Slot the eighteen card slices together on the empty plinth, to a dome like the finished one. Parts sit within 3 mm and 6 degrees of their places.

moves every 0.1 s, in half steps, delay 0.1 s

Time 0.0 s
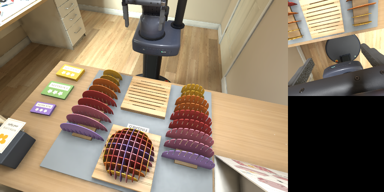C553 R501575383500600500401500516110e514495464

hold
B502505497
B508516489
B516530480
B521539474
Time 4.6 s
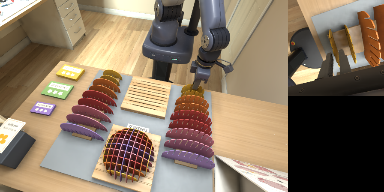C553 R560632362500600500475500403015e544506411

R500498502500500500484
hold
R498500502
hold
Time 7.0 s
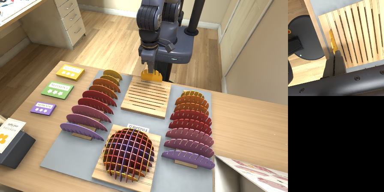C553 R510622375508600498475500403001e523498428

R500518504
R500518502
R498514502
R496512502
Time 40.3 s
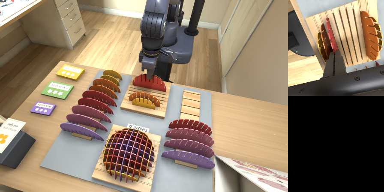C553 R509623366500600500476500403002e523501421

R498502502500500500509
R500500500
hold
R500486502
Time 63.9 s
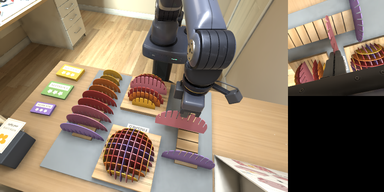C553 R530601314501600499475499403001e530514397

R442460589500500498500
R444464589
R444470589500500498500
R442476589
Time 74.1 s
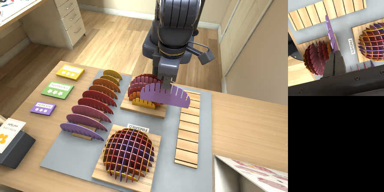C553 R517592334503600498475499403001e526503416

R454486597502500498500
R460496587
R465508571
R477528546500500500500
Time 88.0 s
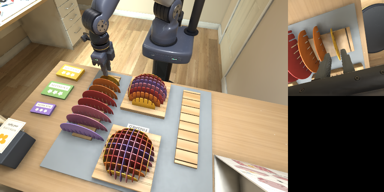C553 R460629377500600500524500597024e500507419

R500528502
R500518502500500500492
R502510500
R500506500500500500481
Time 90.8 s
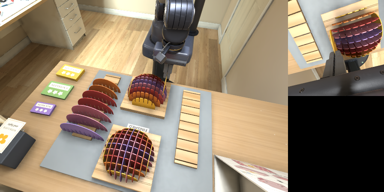C553 R524609353500600500403500524001e529500422

R498498502500500500500
hold
R498500502
R498506500
R498512498
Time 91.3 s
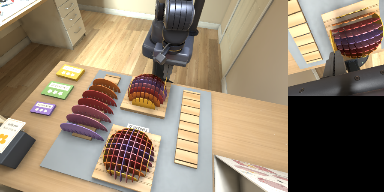C553 R524609353500600500403500524001e529500422

R498516500
R498520502
R498526502
R500532500
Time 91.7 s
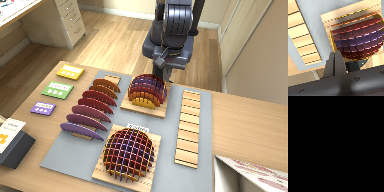C553 R524614353500600500403500524001e529501419

R500534500
R500532500
R498522502
R498512502
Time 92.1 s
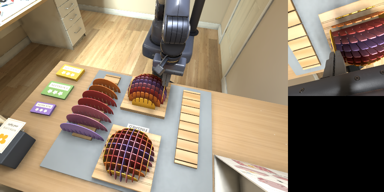C553 R524621353500600500403500524001e528503414

R500506502
R500502502
hold
hold
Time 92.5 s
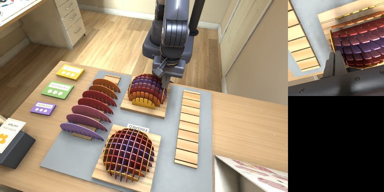C553 R524622353500600500403500524001e528503414

R498498502500500500510
R500498502500500500507
hold
hold
R496490502500502500500
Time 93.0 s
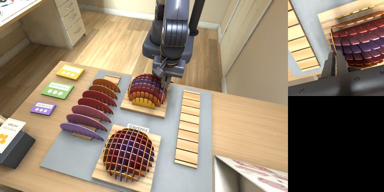C553 R524622353500600500403500524006e528503414

R492470502500506500500
R476458505500520500518
R448456513500538500500
R422464518500554500500
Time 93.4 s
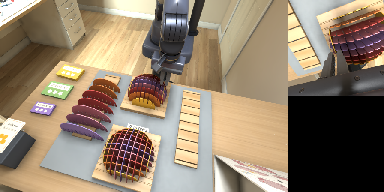C553 R520616354500600500406500535017e527501419

R406474520500564500500
R402486520500564500500
R400492522500564500500
R398498524500566500500
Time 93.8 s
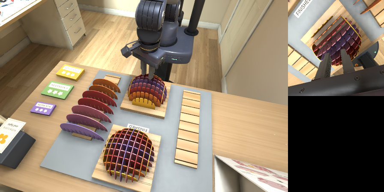C553 R497610359500600500437501578024e520500423

R398504522500566500500
R402508520500564502500
R402514522502564502500
R402522522500564500500
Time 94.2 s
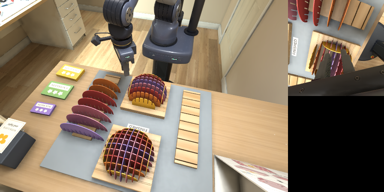C553 R475612364500600500483500599024e511503421

R408530520500562500500
R426536516500552502500
R452540511500536502500
R476532507500520502500
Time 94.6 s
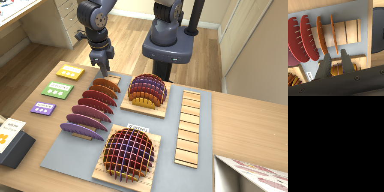C553 R460619367500600500519500598024e501507417

R490514502
hold
hold
hold
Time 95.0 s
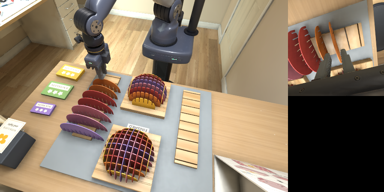C553 R458622368500600500525500597024e500508417

hold
R502514500
R502528500
R500528500
R500520502500500500492
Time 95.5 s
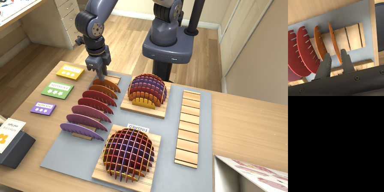C553 R458626367500600500524500597024e499510414

R500510502
R500506502500500500479
hold
hold
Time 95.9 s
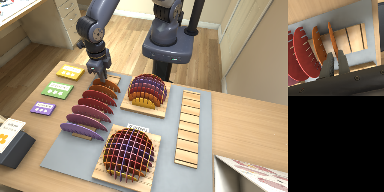C553 R458628367500600500524500597003e498510414

hold
R502496500
R502476502
R502454502500494500500
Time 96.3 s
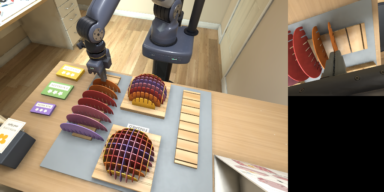C553 R458625367500600500524500597001e499509415

R508438500500472500500
R516430498500448500500
R528430495500436500500
R540436495500434500500
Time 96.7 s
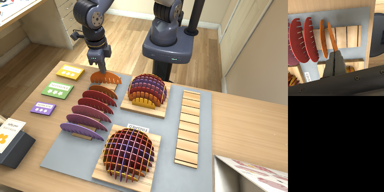C553 R463610366500600500485500599001e505504421

R548442493500434500500
R552450493500434500500
R556456493500434500500
R560460491502436500500
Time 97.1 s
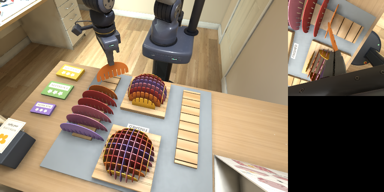C553 R475600364499600500439500579001e514500427

R564468489502436500500
R566476489500436498500
R564490491500438498500
R560506493500444500500
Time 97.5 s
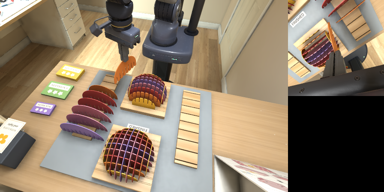C553 R487596362500600500411500546001e520498430

R542520493500458500500
R522528498500472500500
R508520500500486498500
hold
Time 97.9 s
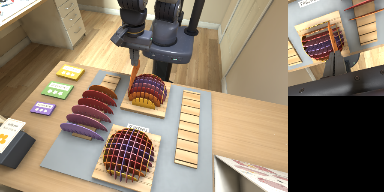C553 R494600361500600500403500524001e521498429

hold
hold
R498508500
R498516500
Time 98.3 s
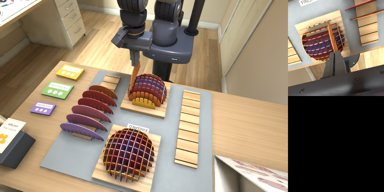C553 R493602361500600500403500524001e521499428

R498518500
R498520500
R498528502
R500536502
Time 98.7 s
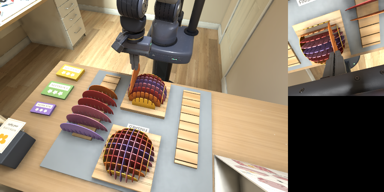C553 R493606361500600500403500524001e520500425

R500538502
R500538500
R500538500
R500538502
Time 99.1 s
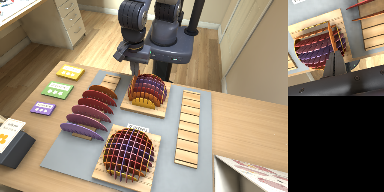C553 R493615361500600500403500524001e518501421

R500528502
R500514500
R500504500
R500500502
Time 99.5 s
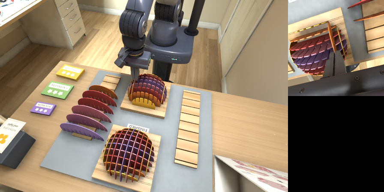C553 R493619361500600500403500524001e517503418

hold
hold
hold
R500500500500500500510
R500500500500500500507
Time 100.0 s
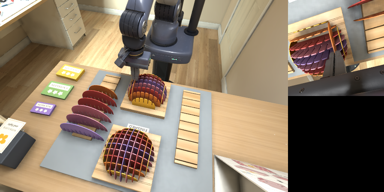C553 R493619361500600500403500524006e517503418

R498496502500502500518
R494476502500512500500
R488456500500524500500
R470454499500544500500
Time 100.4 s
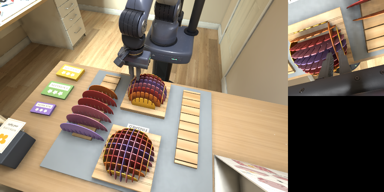C553 R492615361500600500406500533024e518501421

R452464497500560500500
R440478495500566500500
R434488495500568500500
R432498495500570500500
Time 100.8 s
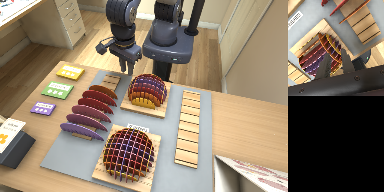C553 R480609360500600500432500573024e514502421

R432506495500570500500
R432514495500568500500
R434520495500568500500
R442528495500568502500
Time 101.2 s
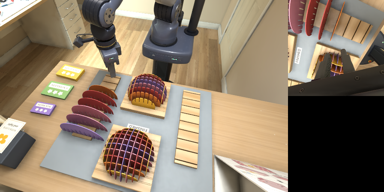C553 R467611359501600500472500596024e506506416

R446536497500566502500
R460542497498556500500
R474544499498546500500
R490526500500524502500
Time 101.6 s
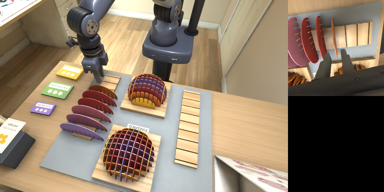C553 R456621358501600499522500598024e498511411

R498506502
R500500502500500500500
hold
hold
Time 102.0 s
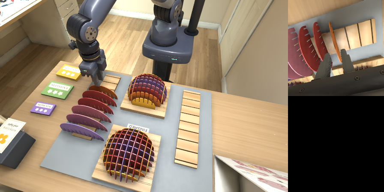C553 R455622358500600500525500597024e498512411

R502514502
R502528502
R500528502
R500516500500500500491
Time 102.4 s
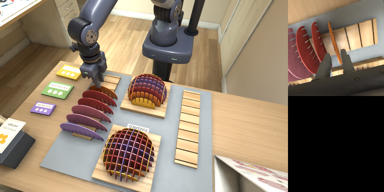C553 R456626358500600500524500597024e496514409

R500510502
R500506500498500500476
hold
R500500502
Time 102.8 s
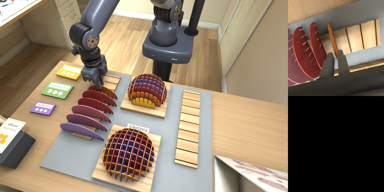C553 R456629358500600499524501597002e496514408

hold
R500496502
R500476502
R502452502500496502500
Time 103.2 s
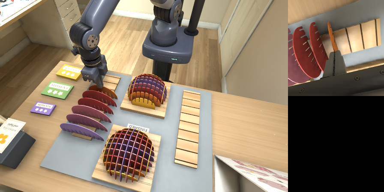C553 R456627358500600499524501597001e496513409

R514430502500476502500
R528414499500456500500
R546416499500446500500
R564424499502442500500
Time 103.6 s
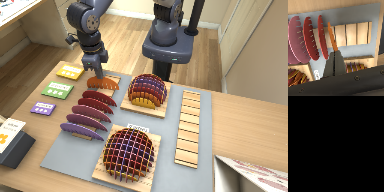C553 R461609357499600499496501600001e505506416

R576438498502442500500
R586446498500440500500
R592458498500440498500
R594466498500442498500
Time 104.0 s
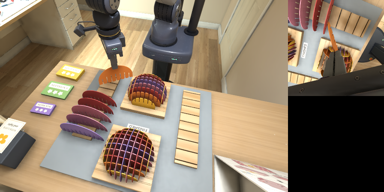C553 R482597356500600500447500585001e516501424

R596476498500444500500
R598482498500442500500
R598492496500442498500
R598500496500442498500
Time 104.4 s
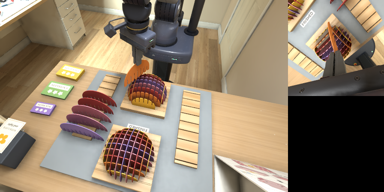C553 R501594355500600500419500559001e524498429

R590512496500446500500
R576522498500454500500
R552530499500466498500
R526528499500482498500
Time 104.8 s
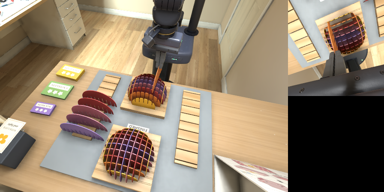C553 R518598355499600500404500527001e528498428

R510518500
hold
hold
hold
R500506502
